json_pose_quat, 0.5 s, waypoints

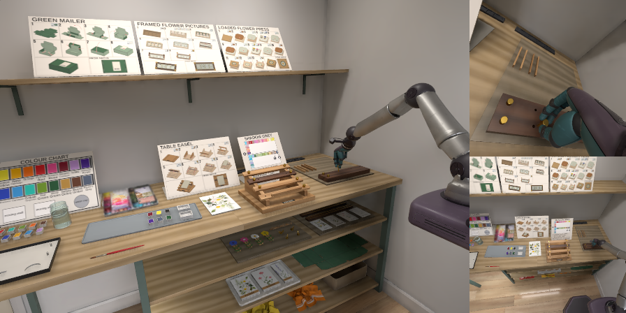R 723 -111 92, 0 -1 -100, 94 -33 0, 6, tips 15 33 124, 24 53 126, 6 55 125, -10 42 57, -21 41 52. Base. Camera -350 997 580, 88 -38 -27, -40 -91 -4
{"arm": {"position": [0.723, -0.111, 0.092], "rotation": [0.002, 0.816, 0.578, -0.002], "gripper": 0.006, "thumb": [0.015, 0.033, 0.124], "index": [0.024, 0.053, 0.126], "middle": [0.006, 0.055, 0.125], "ring": [-0.010, 0.042, 0.057], "little": [-0.021, 0.041, 0.052]}, "base": [0.000, 0.000, 0.000]}

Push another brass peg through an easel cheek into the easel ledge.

{"arm": {"position": [0.689, 0.029, 0.174], "rotation": [0.026, 0.815, 0.577, 0.036], "gripper": 0.000, "thumb": [0.015, 0.041, 0.122], "index": [0.022, 0.049, 0.124], "middle": [0.006, 0.050, 0.123]}}
